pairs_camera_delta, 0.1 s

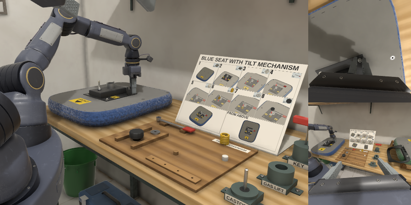R -61 -127 354, 43 17 89, 89 8 -45, 110. L -99 -58 1313, 0 96 27, 35 26 -90, 14. Base. Camera 391, 0 -96 -28

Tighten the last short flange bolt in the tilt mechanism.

R: position x=+0 y=+0 z=+0 | L: position x=+0 y=+0 z=+1 rotation rx=+0.0 ry=-22.2 rz=-6.3 grip=+9 | base forward=+0 left=+0 turn_left=+0.0
